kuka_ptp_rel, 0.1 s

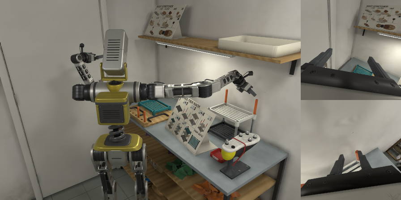R joints 67 105 -67 60 66 -53 39, 231 -878 349, 20 -72 -66, -96 -27 0, 42. L joints 63 -2 20 124 31 -109 -18, 491 221 575, 90 -43 -7, -43 -90 -7, 110. Torso joints 482. Base. Camera -1224 -275 914, 92 5 -38, 4 -100 -3

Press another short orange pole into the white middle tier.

R: PTP_REL {A1 0.02, A2 2.92, A3 -0.72, A4 7.10, A5 -0.22, A6 -0.41, A7 2.32}
